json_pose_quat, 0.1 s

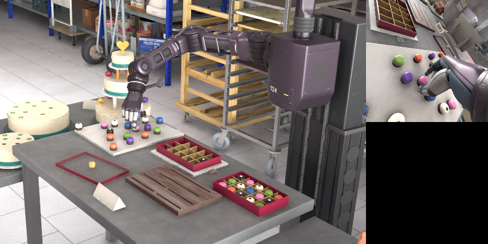R 470 -332 30, 0 0 -100, 67 75 0, 19, tips 12 18 104, 13 61 106, 5 37 62, -8 34 55, -18 33 50. Base. Camera 1372 1408 828, -49 -79 -37, -85 52 3
{"arm": {"position": [0.470, -0.332, 0.030], "rotation": [0.001, 0.356, 0.935, -0.001], "gripper": 0.019, "thumb": [0.012, 0.018, 0.104], "index": [0.013, 0.061, 0.106], "middle": [0.005, 0.037, 0.062], "ring": [-0.008, 0.034, 0.055], "little": [-0.018, 0.033, 0.050]}, "base": [0.000, 0.000, 0.000]}

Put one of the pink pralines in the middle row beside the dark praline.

{"arm": {"position": [0.470, -0.333, 0.030], "gripper": 0.013, "thumb": [0.012, 0.023, 0.104], "index": [0.013, 0.050, 0.106], "little": [-0.018, 0.033, 0.049]}}
